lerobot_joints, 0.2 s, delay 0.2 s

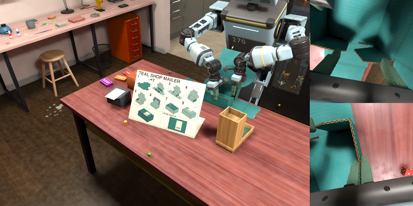R joints 108 12 -103 83 86 -62 -19, 518 24 60, 5 22 -97, 100 0 5, 2. L joints 125 27 -117 115 88 -66 -3, 412 103 94, -1 0 -100, -100 -2 1, 85. Torso joints 413. Base. Camera 1798 627 1006, -62 -54 -58, -64 77 -3
{"right_j1.pos": 108.4, "right_j2.pos": 12.2, "right_j3.pos": -102.8, "right_j4.pos": 82.8, "right_j5.pos": 85.8, "right_j6.pos": -62.0, "right_j7.pos": -19.0, "right_grip.pos": 2, "left_j1.pos": 124.8, "left_j2.pos": 27.2, "left_j3.pos": -117.2, "left_j4.pos": 115.0, "left_j5.pos": 88.3, "left_j6.pos": -65.9, "left_j7.pos": -3.0, "left_grip.pos": 77, "t1.pos": 413.1, "forward.pos": 0.0, "left.pos": 0.0, "turn_left.pos": 0.0}

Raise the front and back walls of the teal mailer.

{"right_j1.pos": 108.2, "right_j2.pos": 11.9, "right_j3.pos": -103.3, "right_j4.pos": 82.9, "right_j5.pos": 85.0, "right_j6.pos": -61.6, "right_j7.pos": -19.1, "right_grip.pos": 0, "left_j1.pos": 123.3, "left_j2.pos": 25.7, "left_j3.pos": -118.3, "left_j4.pos": 108.4, "left_j5.pos": 88.3, "left_j6.pos": -64.3, "left_j7.pos": -7.7, "left_grip.pos": 60, "t1.pos": 413.4, "forward.pos": -0.2, "left.pos": 0.0, "turn_left.pos": 0.0}
